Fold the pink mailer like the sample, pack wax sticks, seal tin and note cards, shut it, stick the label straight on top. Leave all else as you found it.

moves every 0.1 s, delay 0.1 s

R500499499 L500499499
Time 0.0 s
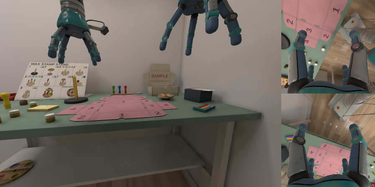C509 R531481311500600500404500527126t500427623i572500623m500572623r428500623e590439271 L449486335500600501597500475126t500573623i573500623m500427623r427500623e387445300 E514509

R500496499e501503502 L500496499
R500491499e501505505 L500491499e499501504
R499484499e501502507 L500484498e499500506
R499478499e500497506 L499479499e499493505
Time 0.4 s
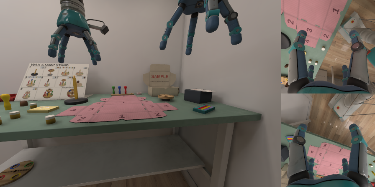C509 R531481311500600500404500527126t500427623i572500623m500572623r428500623e590443272 L449485335500600501597500474126t500573623i573500623m500427623r427500623e387447300 E514509

R500473498e498492505 L499473499e501488504
R500471498501500500500e497490504 L500471499e502487504
R500474499e497489503 L500474499e502487503
R500479500e498488502 L500479499e501487502
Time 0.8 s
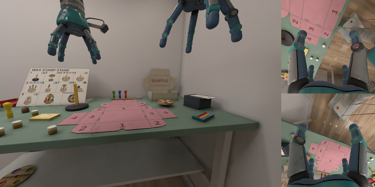C509 R531479311500600501404500527126t500427623i572500623m500572623r428500623e589449274 L449484335500600501597500474126t500573623i573500623m500427623r427500623e387453303 E514509

R500480499e498488502 L500480499e500487502
R499479499e498487502 L500479499e500486502
R499478499e498486502 L500478499e501485502
R500478499e498486502 L500478499e501485502
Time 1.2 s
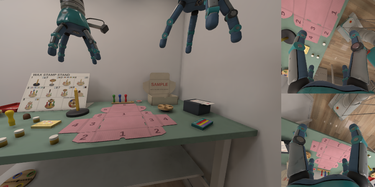C509 R531480311500600501404500527126t500427623i572500623m500572623r428500623e588453275 L449484335500600501597500475126t500573623i573500623m500427623r427500623e388456304 E514509

R500478499e498487502 L499478499e501485502
R500478499e497487502 L499478500e501486502
R500480500e497490503 L500480499e502488503
R500484500e498492503 L500485499e501490503
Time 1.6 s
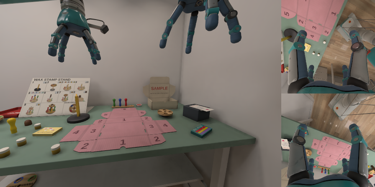C509 R531480311500600501404500527126t500427623i572500623m500572623r428500623e587456276 L449484335500600501597500475126t500573623i573500623m500427623r427500623e388458305 E514509

R500491499e499497503 L500490499e500495503
Re499502502 L500496499e499501502
L500499499
hold
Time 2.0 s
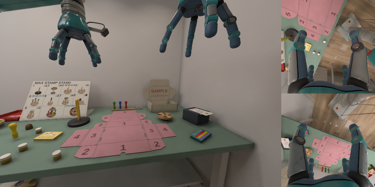C509 R531483311500600501404500527126t500427623i572500623m500572623r428500623e587460277 L449487335500600501597500474126t500573623i573500623m500427623r427500623e389461306 E514509

hold
hold
E493509
E474532
E451559
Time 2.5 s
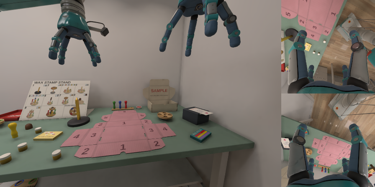C509 R530482311500600501403500526126t500427623i572500623m500572623r428500623e586460278 L448486335500600501597500475126t500573623i573500623m500427623r427500623e388461305 E514510

E437576
E440572
E460548
hold
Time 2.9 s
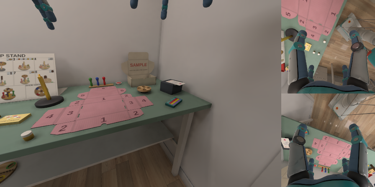C525 R512477316500600501400500504126t500427623i572500623m500572623r428500623e574454296 L426481321500600501600500497126t500573623i573500623m500427623r427500623e374456278 E501525

hold
hold
hold
hold
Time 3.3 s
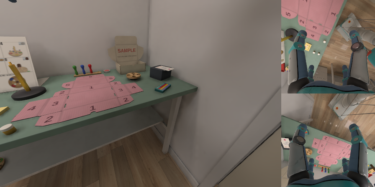C530 R506475317500600501400500497126t500427623i572500623m500572623r428500623e569453301 L420480316500600500600500504126t500573623i573500623m500427623r427500623e371454270 E497530

hold
B500500501
B500500508
B500500520
R499498499 B500500535
R498498498 L499498497 B500501547
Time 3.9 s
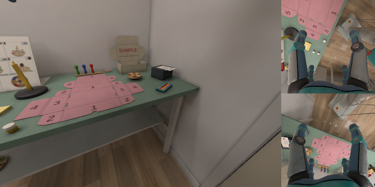C530 R506475317500600501400500497126t500427623i572500623m500572623r428500623e569453301 L420480315499600500600501504126t500573623i573500623m500427623r427500623e371454269 E497530

B500503555
R499499500499500500500 L499499500 B500505563
B500507570
L499499499 B500509573
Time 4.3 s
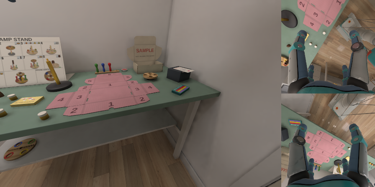C530 R505475317500600500400500497126t500427623i572500623m500572623r428500623e568453301 L420479315499600501600501504126t500573623i573500623m500427623r427500623e371454270 E497530

R500499500 B500512571
L500499500 B500514568
B500517562
B499520554
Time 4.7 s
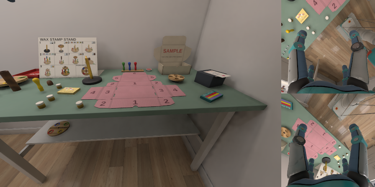C530 R505475317500600500400500497126t500427623i572500623m500572623r428500623e568453302 L420479315500600501600500504126t500573623i573500623m500427623r427500623e371454269 E497530

B499522546
B499524539
L500499500 B499526529
B499527518
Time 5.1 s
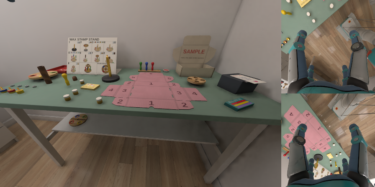C530 R505475317500600500400500497126t500427623i572500623m500572623r428500623e568453302 L420479315500600501600500504126t500573623i573500623m500427623r427500623e371454268 E497530

B505528512
R501498497 L501497498 B518528509
B535528490
B548526478
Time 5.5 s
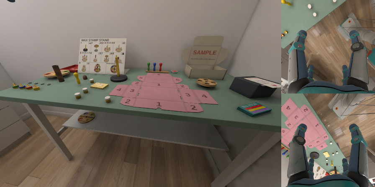C529 R505475317500600501400500497126t500427623i572500623m500572623r428500623e568453303 L420479315499600501600500505126t500573623i573500623m500427623r427500623e371454271 E497530

L504501507 B555525477
R501498499 B558524477
B555523477
B547523477
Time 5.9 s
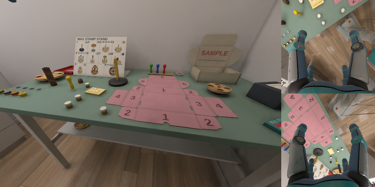C530 R505475317500600500400500497126t500427623i572500623m500572623r428500623e569453301 L420480316499600500600500504126t500573623i573500623m500427623r427500623e371454269 E497530

B534523477
R501498496 B518523475
B508523465
L503497495 B505521464
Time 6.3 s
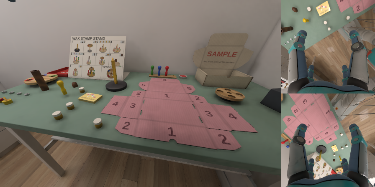C530 R505476317500600499400500497126t500427623i572500623m500572623r428500623e570453298 L420480316499600500600501505126t500573623i573500623m500427623r427500623e372454271 E497530

B505519459
B504519447
R501499501500501500500 B503518447
L502498499 B503516462
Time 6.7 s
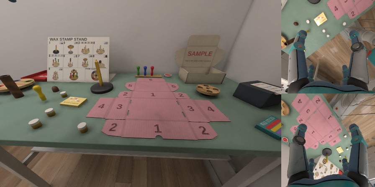C530 R505475317500600500400500497126t500427623i572500623m500572623r428500623e569453301 L420480316500600500600500505126t500573623i573500623m500427623r427500623e372454270 E497530

B503513482
hold
L500499497
L501498497
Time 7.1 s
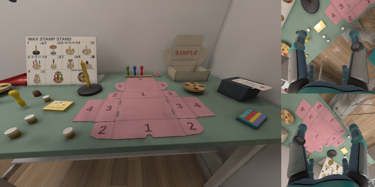C530 R506475317500600500400500498126t500427623i572500623m500572623r428500623e569453301 L420480316500600500600500505126t500573623i573500623m500427623r427500623e372454269 E497530

hold
hold
R500499499
hold
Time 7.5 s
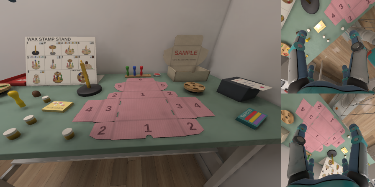C530 R506475317500600500400500498126t500427623i572500623m500572623r428500623e569453301 L420480316500600500600500505126t500573623i573500623m500427623r427500623e372454269 E497530

hold
hold
R501500499 B500500500
R508505498500502500500e510500500
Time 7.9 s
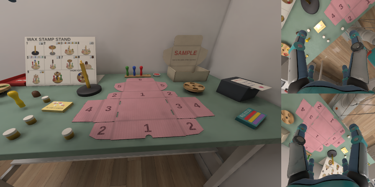C530 R506475317500600500400500497126t500427623i572500623m500572623r428500623e569453301 L420480316500600501600500504126t500573623i573500623m500427623r427500623e371454270 E497530

R516512497500505500500e523497498
R526520497500508500500e536495495
R533527496500510500500e544492491
R536530496500511500500e545492488
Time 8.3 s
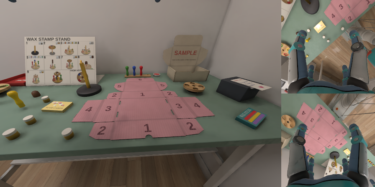C530 R512481316500600500400500504126t500427623i572500623m500572623r428500623e578452300 L420479316500600500600500505126t500573623i573500623m500427623r427500623e372454270 E497530

R537530495500511500500e543500488
R537530495500511500500
R537531496500511500500
R537531496500511500500
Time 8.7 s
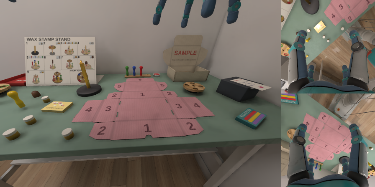C530 R528495315500600500402500521126t500427623i572500623m500572623r428500623e597452295 L420479316500600501600500504126t500573623i573500623m500427623r427500623e371454270 E497530

R536530496499511500500
R536530496500511500500
R535529496500511500500
R529523496500509500500
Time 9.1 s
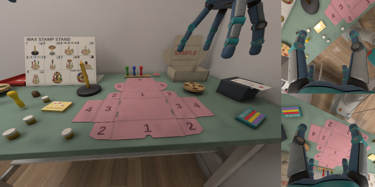C530 R544509313500600500407500537126t500427623i572500623m500572623r428500623e612459288 L420480316500600500600500504126t500573623i573500623m500427623r427500623e371454270 E497530

R520516497500506500500
R510507498500503499500
R502501499
hold
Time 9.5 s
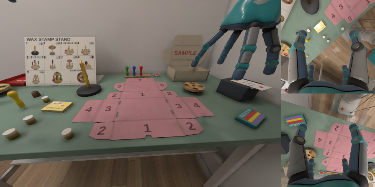C530 R553517312500600500411500546126t500427623i572500623m500572623r428500623e619463283 L420480316500600500600500504126t500573623i573500623m500427623r427500623e371454270 E497530

hold
hold
hold
R500498499
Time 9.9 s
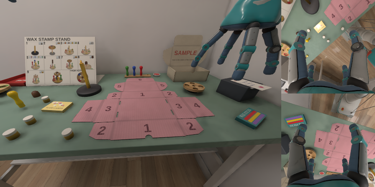C530 R553517312500600500411500546126t500427623i572500623m500572623r428500623e619463283 L420480316500600500600500504126t500573623i573500623m500427623r427500623e371454270 E497530

R500497499
hold
hold
hold
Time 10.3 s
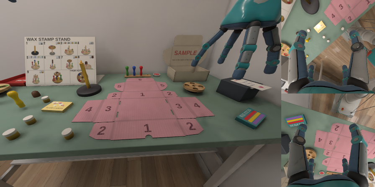C530 R553517312500600500411500546126t500427623i572500623m500572623r428500623e619462283 L420480316500600500600500504126t500573623i573500623m500427623r427500623e371454270 E497530

hold
L503500498499500499500
L507502497498500497500
L511505495498500495500
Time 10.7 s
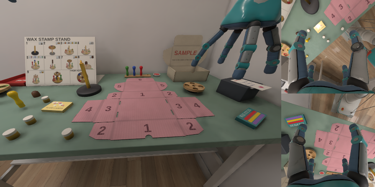C530 R553516312500600500411500546126t500427623i572500623m500572623r428500623e619462283 L420480316500600500600500504126t500573623i573500623m500427623r427500623e372454270 E497530

L515507494496500492500e499501499
L520509491494500490500e499503500
L524509489493499488500e499506501
L529510487491499486500e500506502
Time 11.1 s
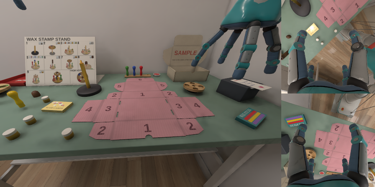C530 R553516312500600500411500546126t500427623i572500623m500572623r428500623e619462283 L426483313509599495600491505126t500573623i573500623m500427623r427500623e371455270 E497530

L532510484489497484500e500507502
L536508482487496483500e500507502
L538505480484494481500e500507502
L540501478481492480500e499510502
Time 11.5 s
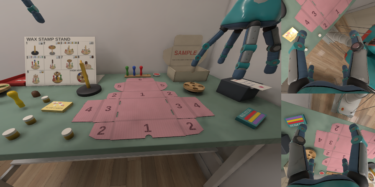C530 R553516312500600500411500546126t500427623i572500623m500572623r428500623e619462283 L440487307530593481595471510126t500573623i573500623m500427623r427500623e372458271 E497530

L541497478478489479500e499512502
L541493480475487479500e500510502
L541488484472484480500e500510502
L539483491469481480500e500512502
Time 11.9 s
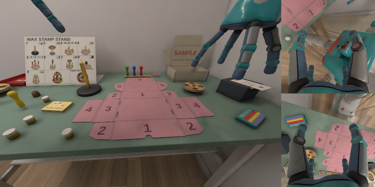C530 R553517312500600500411500546126t500427623i572500623m500572623r428500623e619462283 L461487296563567460577450539126t500573623i573500623m500427623r427500623e372462272 E497530

L536480499465478481500e499513501
L531480509462475483500e497514499
L527482520461473486500e499512500
L521487530460472488500e498512499
